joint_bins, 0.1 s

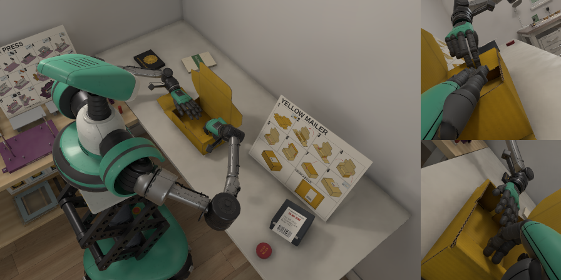R joints 68 57 -72 110 106 -48 -59, 453 -73 866, 15 22 -96, -6 98 21, 45, tips 15 14 124, 24 75 125, 6 73 125, -10 40 66, -21 39 60. L joints 50 57 -62 90 136 -61 -81, 430 130 808, -17 -50 -85, -11 87 -48, 28, tips 51 -105 74, 27 -143 97, 4 -153 102, -18 -145 98, -40 -123 85. Torso joints 222. Base. Camera -102 -839 2061, 35 50 -79, 81 -58 -1

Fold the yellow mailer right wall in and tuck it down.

132 126 125 130 118 125 138 94 128 128 128 128 128 128 128 128 128 128 128 128 128 128 128 128 128 128 128 128 128 128 76 129 129 128 128 128 128 128 128 128 128 128 128 128 128 128 128 128 128 128
